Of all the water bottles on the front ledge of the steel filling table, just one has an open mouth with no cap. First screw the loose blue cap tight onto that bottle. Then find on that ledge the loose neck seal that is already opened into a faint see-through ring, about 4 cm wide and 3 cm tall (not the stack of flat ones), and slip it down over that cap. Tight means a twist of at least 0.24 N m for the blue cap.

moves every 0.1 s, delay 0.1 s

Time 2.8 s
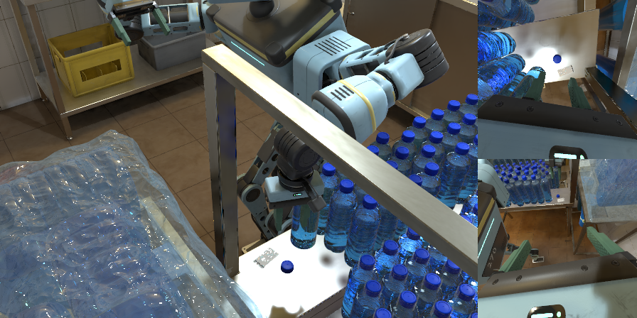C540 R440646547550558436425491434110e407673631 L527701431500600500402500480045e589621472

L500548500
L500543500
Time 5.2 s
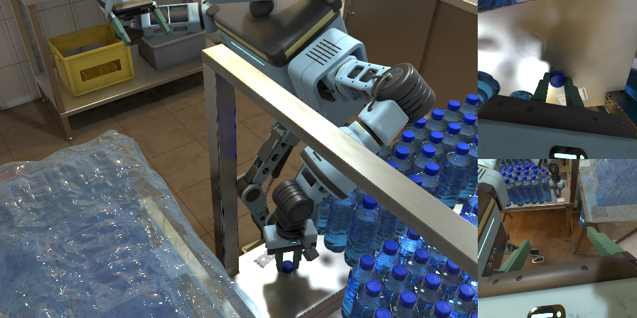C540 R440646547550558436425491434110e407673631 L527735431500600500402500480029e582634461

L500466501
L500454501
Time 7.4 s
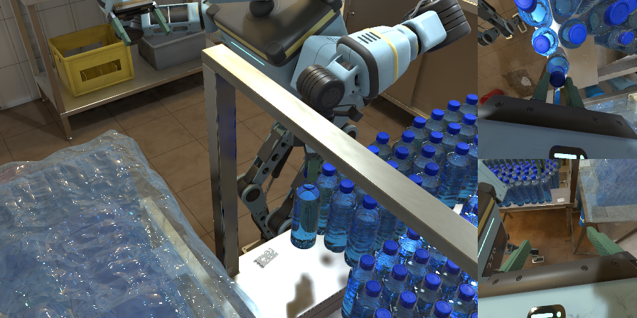C540 R440646547550558436425491434110e407673631 L538679452500600500503500400029e603610491

L500508499
L500511499
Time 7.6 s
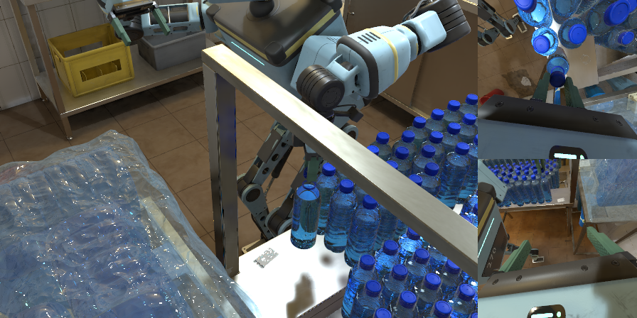C540 R440645547550558436425491434110e407673631 L538680452500600500503500400029e603611491

L499511500
L499509500
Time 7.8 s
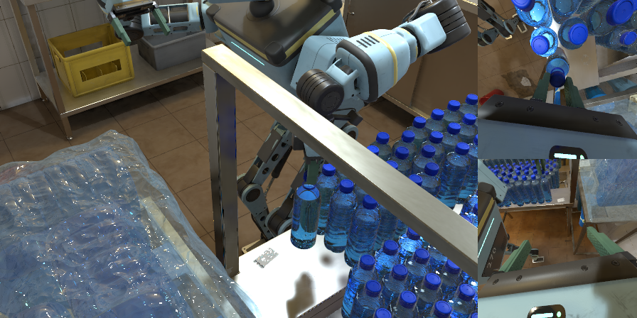C540 R440646547550558436425491434110e407673631 L538682452500600500503500400029e603611490

L500507500
L500505500
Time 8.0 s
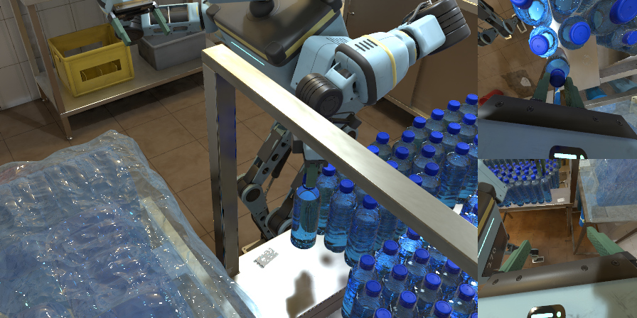C540 R440646547550558436425491434110e407673631 L538684452500600500503500400029e603611490

hold
hold
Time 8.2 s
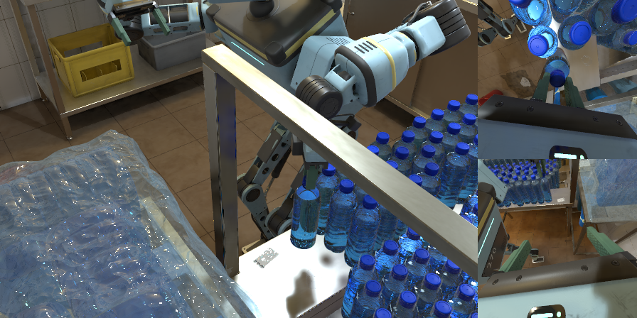C540 R440645547550558436425491434110e407673631 L538685452500600500503500400029e603611490

hold
L501502500501501500500
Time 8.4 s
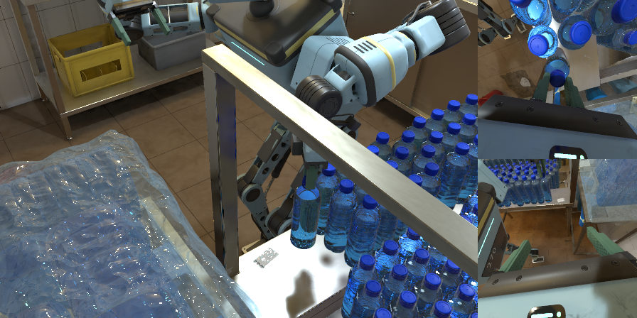C540 R440645547550558436425491434110e407673631 L538685452500600499503499400029e603611489

L501503500501508500500
L501504500501518500500
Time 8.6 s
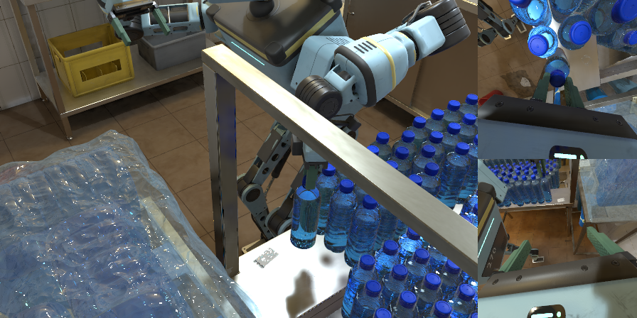C540 R440646547550558436425491434110e407673631 L538685452500600500503500400029e603611489

L501505499501529500500
L501506499501537500500
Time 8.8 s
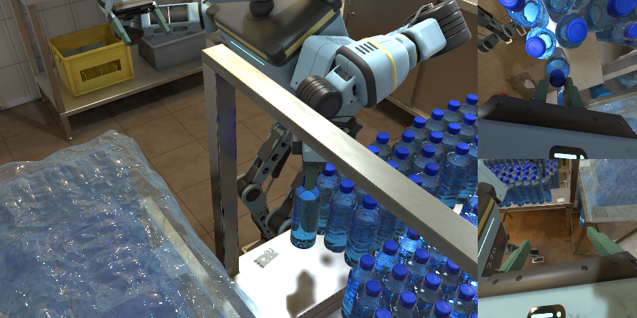C540 R439646547550558436425491434110e407673631 L538685452500600500490500400029e604613488

L501506500500540500500
L501506500500541499500
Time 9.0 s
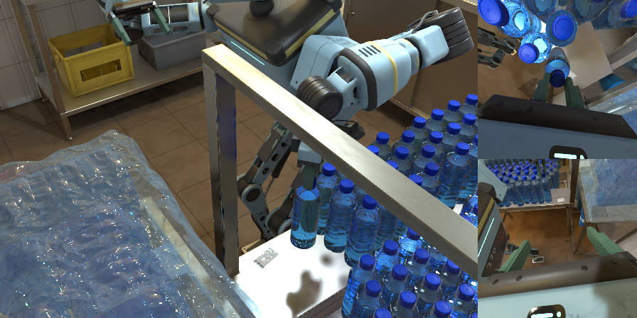C540 R439645547550558436425491434110e407673631 L538685452500600500465500406029e606617486

L501506499500542499500
L501506499500542499500
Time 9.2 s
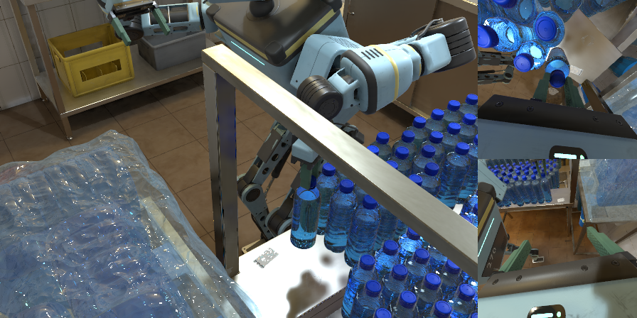C540 R440646547550558436425491434110e407673631 L538685452500600500439500421029e608621484

L501506499500541500500
L501506499500541500500
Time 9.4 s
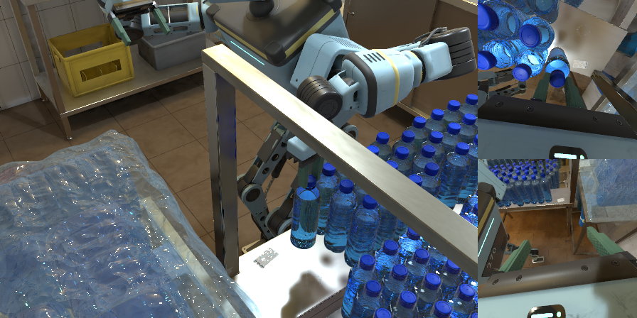C540 R439646547550558436425491434110e407673631 L538685452500600500422500437029e609625482

L501506499500541499500
L501506499500541499500
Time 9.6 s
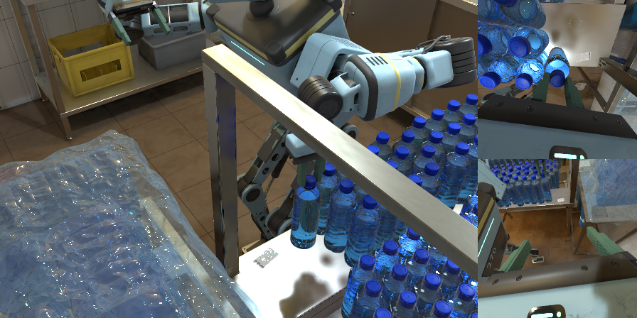C540 R440646547550558436425491434110e407673631 L538685452499600500405500470029e610628480

L501506499500542500500
L501506499500542500500
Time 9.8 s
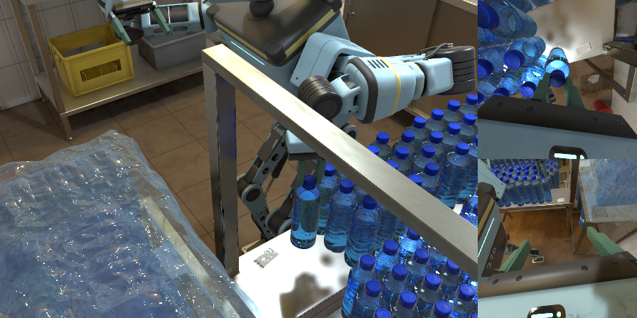C540 R439646547550558436425491434110e407673631 L538685452500600501400500500029e611632478

L501506499500542499500
L500506499500541499500
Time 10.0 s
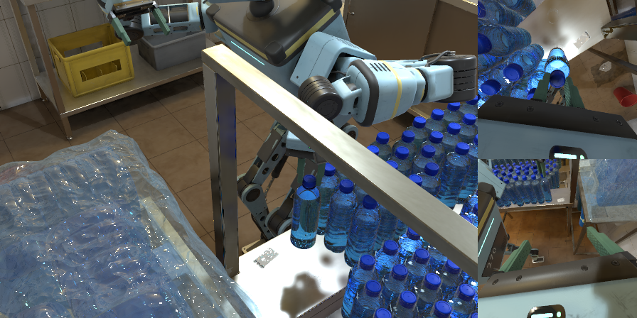C540 R440645547550558436425491434110e407673631 L538685452499600501405499530029e611636476

L500505499500541500500
L501506499500541500500
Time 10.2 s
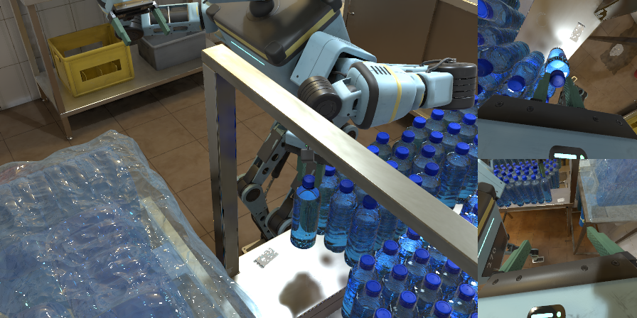C540 R439646547550558436425491434110e407673631 L538685452500600501418500557029e611639474

L501506499500542500500
L500506499500542500500
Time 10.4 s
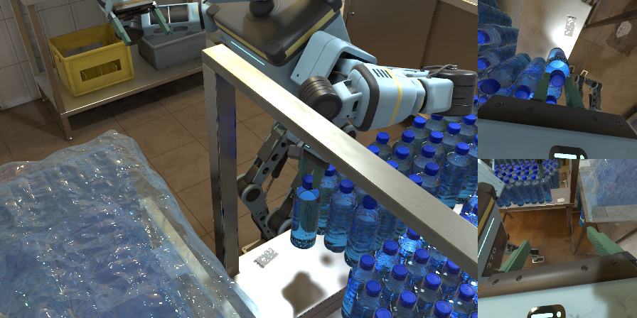C540 R440645547550558436425491434110e407673631 L538685452500600501438499579029e611642473

L500506499500541500500
L500505499500541500500
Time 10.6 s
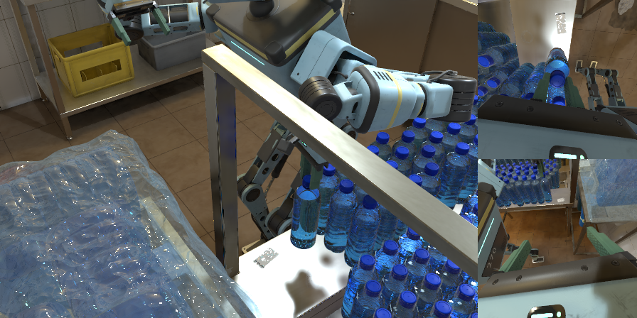C540 R439645547550558436425491434110e407673631 L538685452500600501465499594029e611645472

L500506499500542500500
L500506499500542500500
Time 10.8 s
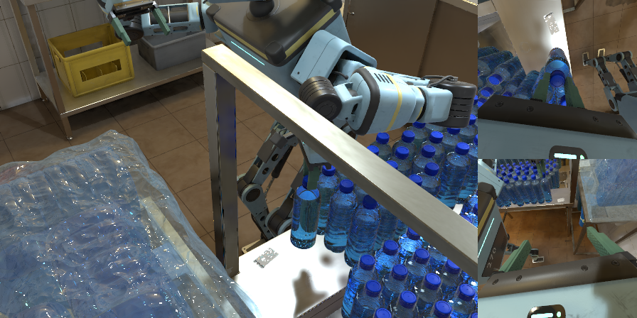C540 R440645547550558436425491434110e407673631 L538685452500600501493499600029e611647471

L500505500500541500500
L500506500500542500500
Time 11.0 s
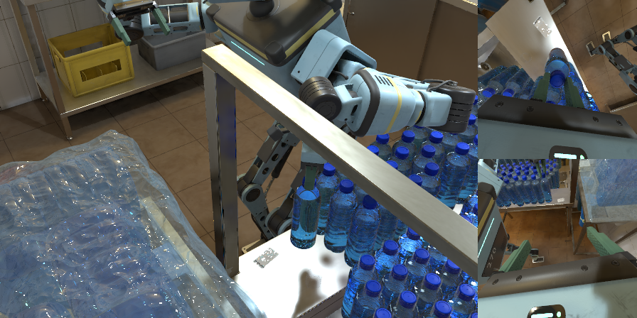C540 R439645547550558436425491434110e407673631 L538685452500600501524499597029e611649470

L500506499500542500500
L500505500500542500500
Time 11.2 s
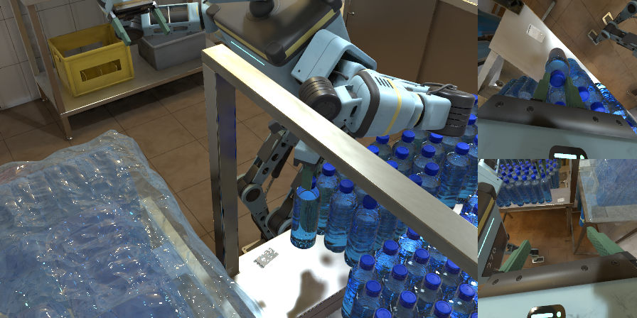C540 R440646547550558436425491434110e407673631 L538686452500600501552499586029e611651469

L500505500500542500500
L500505499500541500500
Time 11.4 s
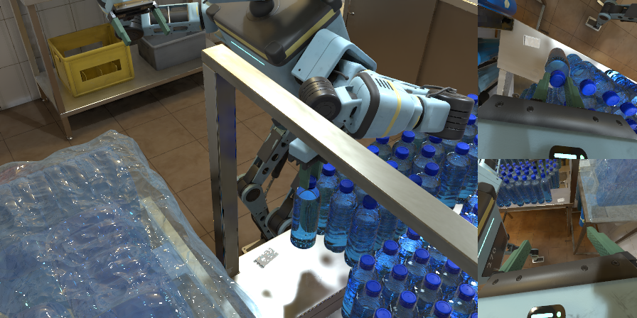C540 R439645547550558436425491434110e407673631 L538686452500600501570499572029e610653469

L500506499500541500500
L500505500500542500500
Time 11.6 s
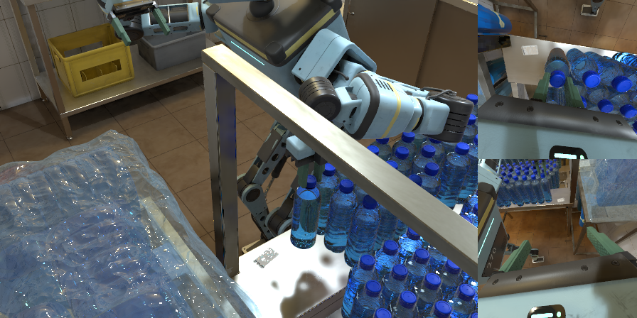C540 R440646547550558436425491434110e407673631 L538686452500600501591500541029e610654468

L500505500500542500500
L500506499500541500500
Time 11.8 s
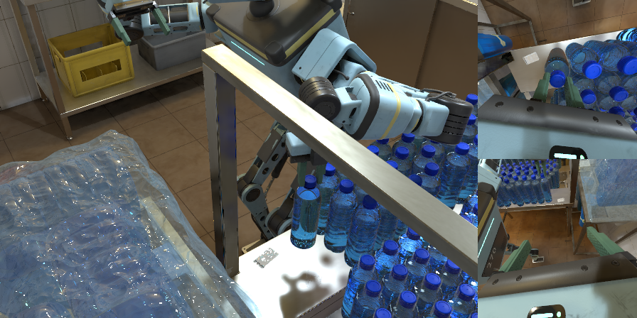C540 R439645547550558436425491434110e407673631 L538686452500600501599500512029e610655468

L500506500500542500500
L500505500500542500500
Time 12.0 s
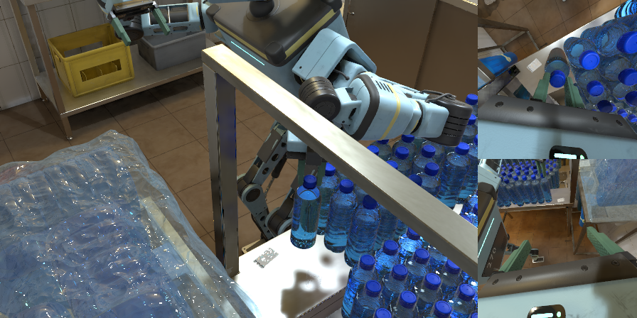C540 R440646547550558436425491434110e407673631 L538686452500600500599500489029e610655468

L500505500500541500500
L500506499501541500500
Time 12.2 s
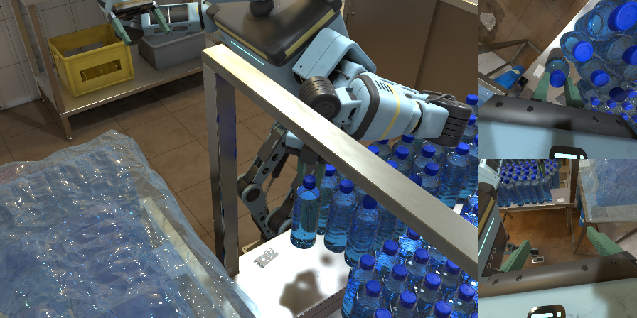C540 R439645547550558436425491434110e407673631 L538686452500600500588500453029e610656467

L500505500501540500500
L500505500500531500500
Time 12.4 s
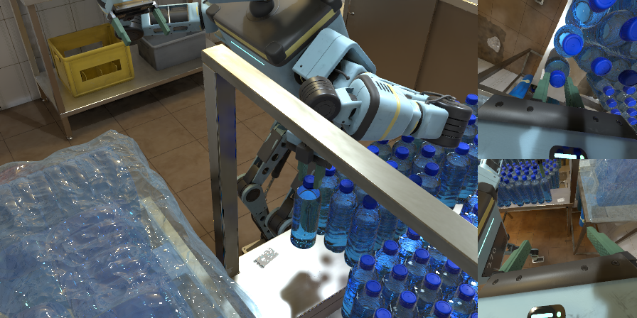C540 R439645547550558436425491434110e407673631 L538686451500600500570500429029e609656467

L500505500500516500500
hold
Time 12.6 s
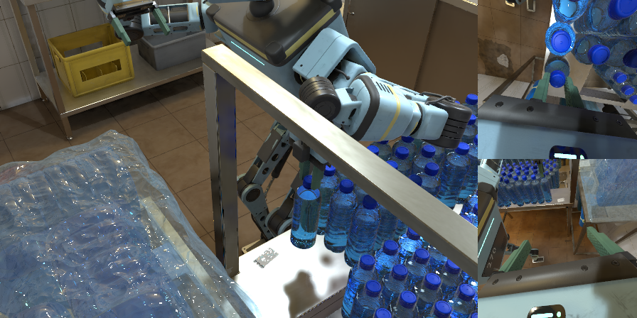C540 R439646547550558436425491434110e407673631 L538686452500600500551500414029e609657467

hold
L500501500500500500511
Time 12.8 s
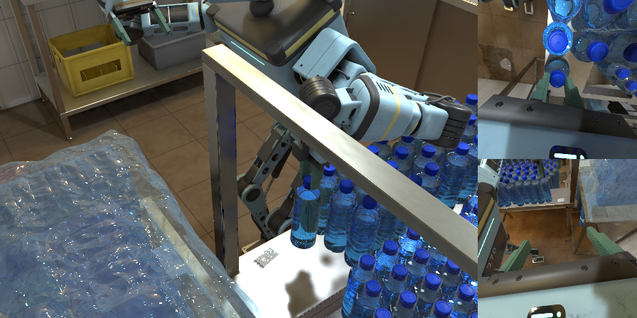C540 R439645547550558436425491434110e407673631 L538686452500600500548500412029e609657467

L500501500500498500500
L500501500500483500500
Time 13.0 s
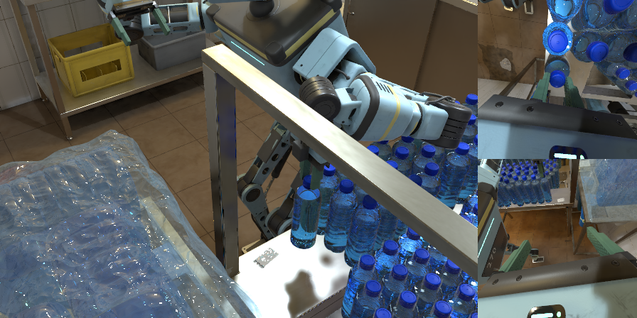C540 R439646547550558436425491434110e407673631 L538686452500600500548500412030e609657467

L500500501500466500500e504487505
L500500501501455500500e507467513
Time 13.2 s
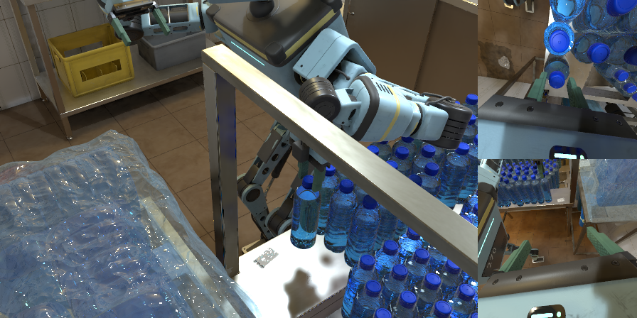C540 R440646547550559436425491434110e407673631 L538686451500600500557500418040e609656467

L500500500501450500500e507458517
L499499500500448500500
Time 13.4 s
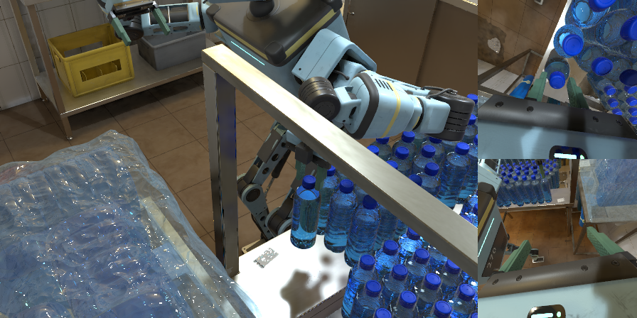C540 R440645547550558436425491434110e407673631 L538686452500600500580500440040e611650470

L499499500500447501500
L500500499500448501500
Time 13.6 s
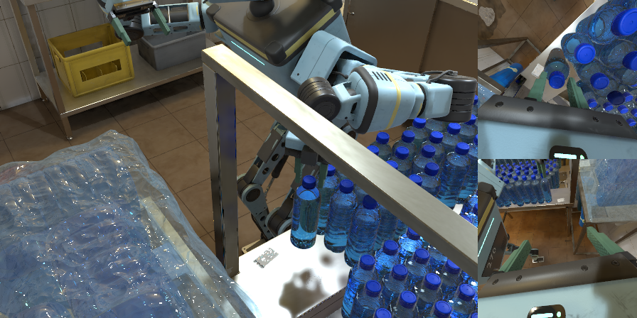C540 R440645547550558436425491434110e407673631 L538686452501600500594499466040e611643473

L500500500500448500500
L500500500500448500500
